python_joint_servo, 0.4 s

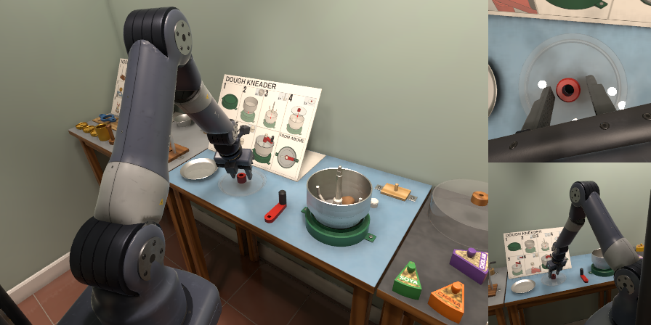R joints 1 47 93 0 15 -1, 590 -10 817, 41 -1 -91, -1 -100 0, 46. Torso joints 474. Base. Camera -202 -328 1390, 79 30 -53, 29 -95 -11
arm.servo_j([0.020, 0.820, 1.630, 0.004, 0.267, -0.013])
arm.gripper.move(0.046)
torso.move(0.474)
base.move(0.000, 0.000, 0.000)

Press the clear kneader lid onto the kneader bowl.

arm.servo_j([0.018, 0.847, 1.614, 0.000, 0.259, -0.007])
arm.gripper.move(0.000)
